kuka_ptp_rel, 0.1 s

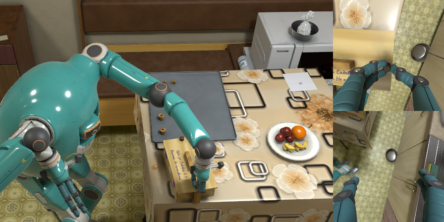R joints -18 89 92 137 113 -106 94, 286 -377 1083, 39 -1 -92, 62 -73 28, 126, tips 0 -75 146, 12 74 147, -12 74 147. L joints 114 11 -74 33 -92 93 -13, 606 -42 856, -5 7 -100, 51 -85 -8, 6, tips 0 12 144, 12 -11 146, -12 -11 146. Torso joints 406. Base. Camera 775 -1070 2241, -21 69 -70, 95 32 3

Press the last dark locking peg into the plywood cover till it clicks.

L: PTP_REL {A1 0.01, A2 -0.07, A3 0.00, A4 -0.14, A5 0.00, A6 -0.01, A7 -0.08}
L: GRIP(0.0)
L: SET_thumb({thumb_x 0.0, thumb_y 6.6, thumb_z 2.6})
L: SET_index({index_x 0.0, index_y -5.6, index_z 2.1})
L: SET_middle({middle_x 0.0, middle_y -5.6, middle_z 2.1})
